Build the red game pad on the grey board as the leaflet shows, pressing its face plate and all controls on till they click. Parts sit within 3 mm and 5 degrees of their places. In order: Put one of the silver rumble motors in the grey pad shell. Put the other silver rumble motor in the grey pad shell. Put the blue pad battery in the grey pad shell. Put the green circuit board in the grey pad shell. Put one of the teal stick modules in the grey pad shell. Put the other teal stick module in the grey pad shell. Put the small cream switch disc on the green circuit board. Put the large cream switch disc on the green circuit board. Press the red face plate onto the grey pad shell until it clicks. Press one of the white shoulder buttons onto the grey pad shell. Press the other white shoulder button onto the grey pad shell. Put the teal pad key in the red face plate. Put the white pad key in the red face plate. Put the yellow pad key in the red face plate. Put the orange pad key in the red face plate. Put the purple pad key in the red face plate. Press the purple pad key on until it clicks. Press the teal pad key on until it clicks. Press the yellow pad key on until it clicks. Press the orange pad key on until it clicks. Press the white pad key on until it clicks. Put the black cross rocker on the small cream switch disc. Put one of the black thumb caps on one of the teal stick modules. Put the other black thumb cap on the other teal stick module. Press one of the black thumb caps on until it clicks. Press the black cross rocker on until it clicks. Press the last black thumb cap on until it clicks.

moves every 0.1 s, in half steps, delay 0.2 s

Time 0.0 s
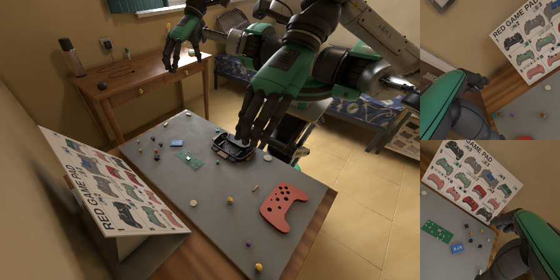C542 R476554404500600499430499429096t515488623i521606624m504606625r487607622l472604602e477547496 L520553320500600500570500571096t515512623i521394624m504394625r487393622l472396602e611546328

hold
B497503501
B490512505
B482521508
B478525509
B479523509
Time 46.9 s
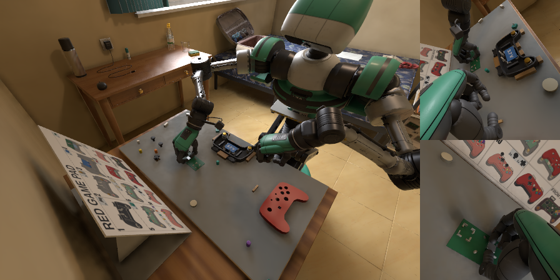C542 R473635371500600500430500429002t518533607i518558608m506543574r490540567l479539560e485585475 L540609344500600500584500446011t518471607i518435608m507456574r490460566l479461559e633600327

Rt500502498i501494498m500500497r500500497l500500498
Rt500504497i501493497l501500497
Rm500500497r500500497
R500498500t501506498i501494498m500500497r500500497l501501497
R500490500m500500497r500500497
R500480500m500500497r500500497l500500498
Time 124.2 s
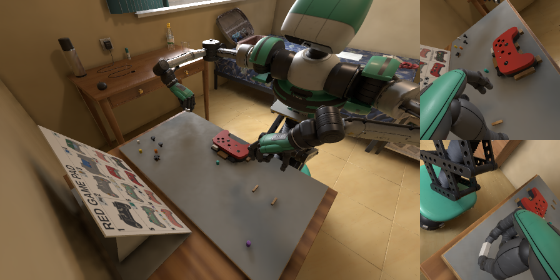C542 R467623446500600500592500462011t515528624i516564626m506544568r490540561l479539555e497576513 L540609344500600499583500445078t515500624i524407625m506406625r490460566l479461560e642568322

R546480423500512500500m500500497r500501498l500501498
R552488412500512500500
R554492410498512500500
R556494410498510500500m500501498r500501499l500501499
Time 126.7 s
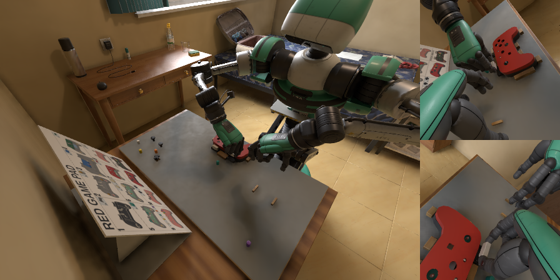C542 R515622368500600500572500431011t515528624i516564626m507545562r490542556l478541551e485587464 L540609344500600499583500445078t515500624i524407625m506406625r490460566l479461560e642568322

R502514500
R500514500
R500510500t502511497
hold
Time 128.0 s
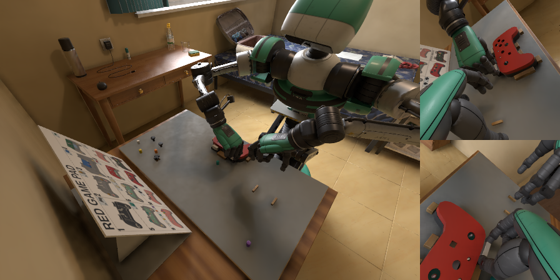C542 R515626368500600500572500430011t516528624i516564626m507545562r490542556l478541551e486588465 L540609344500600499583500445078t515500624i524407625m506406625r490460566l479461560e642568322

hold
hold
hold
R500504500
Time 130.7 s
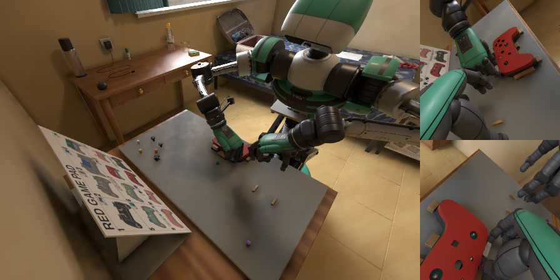C542 R515628368500600500572500430015t516526624i515566625m507545562r490542556l478541551e485588465 L540609344500600499583500445078t515500624i524407625m506406625r490460566l479461560e642568322

Rt500499500
Ri500502500m500499504r500500503l500500502
Rm500498507r500499504l500499503
R500494500m500498508r500498507l501498506
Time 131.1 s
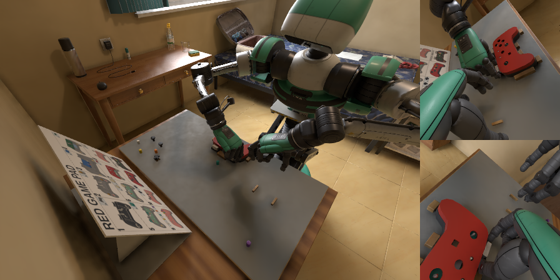C542 R515628368500600500572500430020t516523624i515570625m507545562r490542556l478541551e485588465 L540609344500600499583500445078t515500624i524407625m506406625r490460566l479461560e642568322

R500488500m500499507
R500482500m500500505r500500504l500500503
R502478500r500500502l500500502
R502472500t499500500r500500502l500500502
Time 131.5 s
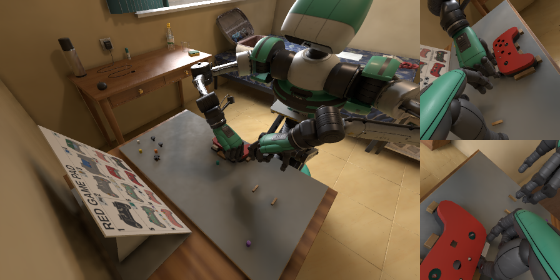C542 R515626368500600500572500430018t516523624i515571625m507543572r490540563l479539557e485588465 L540609344500600499583500445078t515500624i524407625m506406625r490460566l479461560e642568322

R500470500l501499502
R500480500r500500502
hold
hold
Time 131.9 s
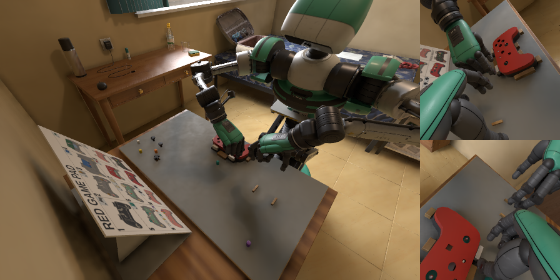C542 R515621368500600500572500430019t515523624i515571625m507543574r490541565l478539559e485586464 L540609344500600499583500445078t515500624i524407625m506406625r490460566l479461560e642568322

hold
R492494499500506500500t500504500i500495500
R482488496500512500500
R467488494500518500500t500504500i500495500
R457492492500522500500t500501500
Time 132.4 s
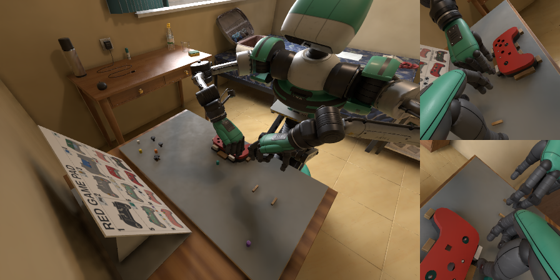C542 R514620368500600500570500429018t515524624i515570625m507543574r490541566l479539559e485586464 L540609344500600499583500445078t515500624i524407625m506406625r490460566l479461560e642568322

R453500490500522500500t500506499i500493498m500501499r500500498l500500499
R457506490500520500500t500499500i500499500m500501501r500499500l500500501
R471512494500516500500t500503499i500496499m499500500r500500499l500500499
R486514498500510502500t500499501i500503501m499500501r500500501l500500501e499496508
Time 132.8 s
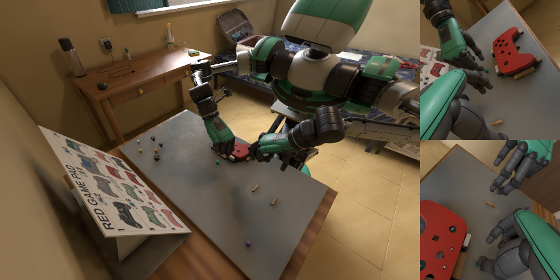C542 R507618366500600500561500420012t515527624i516566625m507543574r490541566l479539559e485585466 L540609344500600499583500445078t515500624i524407625m506406625r490460566l479461560e642568322

R494510499500506502500
Rt500499501m500500501
Ri499501500
hold
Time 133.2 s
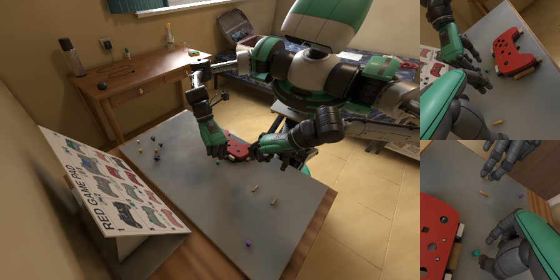C542 R501621365500600500552501414010t515529624i516564625m506544574r490540566l478539560e485585467 L540609344500600499583500445078t515500624i524407625m506406625r490460566l479461560e642568322

R502500500
R502508500
R502518502
R502524502
R500526502
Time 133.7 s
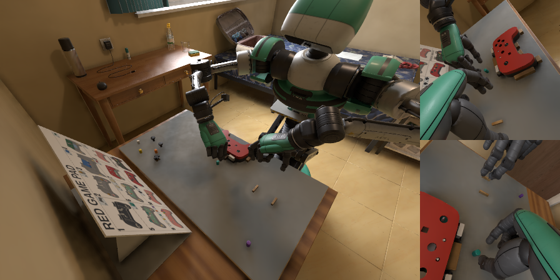C542 R501622365500600500552501414011t515528625i515565625m506543575r490540566l478539560e485585467 L540609344500600499583500445078t515500624i524407625m506406625r490460566l479461560e642568322

R500524500
R500520500
R502514500
R502508500
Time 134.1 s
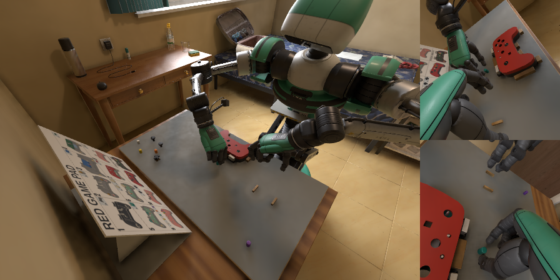C542 R501628365500600500552501414011t515528625i515565625m506543575r490540566l478539560e485587467 L540609344500600499583500445078t515500624i524407625m506406625r490460566l479461560e642568322

hold
R500500500
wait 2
Rt500504500i500498500
Rt500506500i500495500
hold
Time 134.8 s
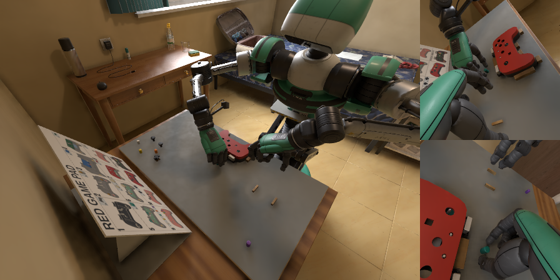C542 R502629365500600500552500414011t515528625i515565625m506543575r490540566l478539560e485588467 L540609344500600499583500445078t515500624i524407625m506406625r490460566l479461560e642568322

Rt500505500i501495500
Rt500505500i501495500
Rt500505500i501495500
Rt500502499i500498499
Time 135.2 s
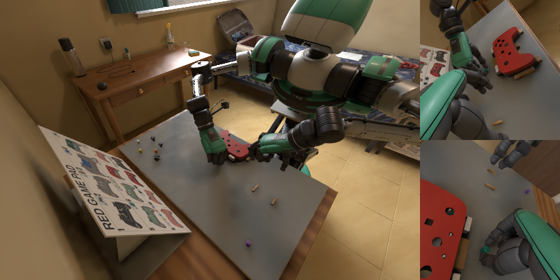C542 R502629365500600500552500414003t515534625i515561625m506543575r490540566l478539560e485588467 L540609344500600499583500445078t515500624i524407625m506406625r490460566l479461560e642568322

Rt501506498i501494498m500500498r500500499l501500499
Rt501510496i501490496m500500497r500500497l501500497
hold
Rt501511497m500500497r500500497
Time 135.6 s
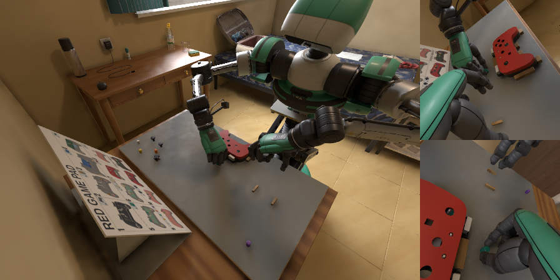C542 R502629365500600500552500414000t515536625i516559625m506544574r490540566l478539560e485588467 L540609344500600499583500445078t515500624i524407625m506406625r490460566l479461560e642568322

R500492500m500500497r500500497l501501497
R500484500m500500497
R500474500m500500497r500500497
R502466502m500500497r500501497l500500498
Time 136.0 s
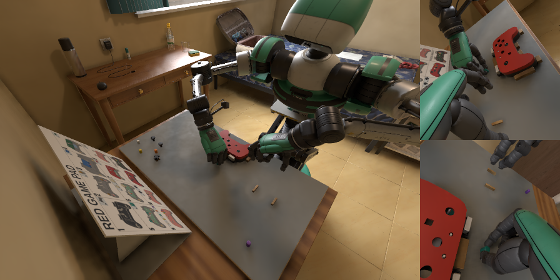C542 R502629365500600500552501414000t515536624i516558625m506544571r490540563l479539557e485588467 L540609344500600499583500445078t515500624i524407625m506406625r490460566l479461560e642568322

R502458502
R501454506500502500500m500500497r500501497l500500498
R506458529500510500500
R513468556500518498500e498478562
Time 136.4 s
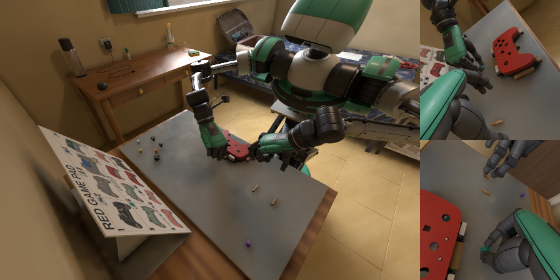C542 R502622365500600500552500414000t515537625i516558625m506544567r490541559l479540554e485586467 L540609344500600499583500445078t515500624i524407625m506406625r490460566l479461560e642568322

R518480577500520500500m500501497r500501498l500501499
R521492587500520500500
R520504577500518498500
R516510561502514498500
